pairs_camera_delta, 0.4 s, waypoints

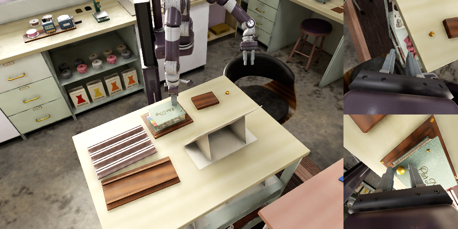R 14 -77 1348, 6 67 74, 0 74 -67, 40. L 460 -308 1490, 4 100 9, -100 3 6, 30. Base. Camera 1011, -6 -68 -73

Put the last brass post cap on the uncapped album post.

R: position x=+9 y=-21 z=-16 rotation rx=-0.1 ry=-2.0 rz=-2.2 | L: position x=+0 y=+0 z=+0 | base forward=+0 left=+0 turn_left=+0.0
